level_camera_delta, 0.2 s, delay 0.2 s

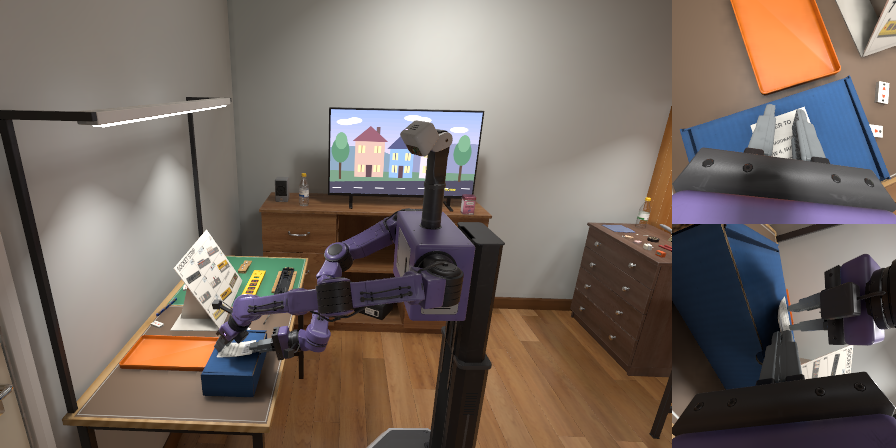R -250 810 1123, -98 21 1, -21 -98 1, 0. L -353 805 1130, -50 82 27, 49 1 87, 25. Base. Camera 1687, 1 32 95, 100 -2 0

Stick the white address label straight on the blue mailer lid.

R500500500500500500501 L500506500500500500500 B500500500
